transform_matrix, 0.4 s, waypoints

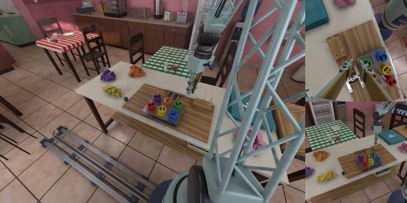R 529 -292 198, 0 2 -100, -18 98 2, 22. Base. Head -22 44. Camera 56 179 700, 66 -27 -70, -38 -93 0
matrix: -0.984 -0.178 0.000 0.529 -0.178 0.984 0.024 -0.292 -0.004 0.024 -1.000 0.198; gripper: 0.022
base: 0.000 0.000 0.000
head: -0.386 0.776

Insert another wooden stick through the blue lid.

matrix: -0.984 -0.178 -0.003 0.523 -0.178 0.984 -0.002 -0.448 0.003 -0.001 -1.000 0.174
head: -0.384 0.777
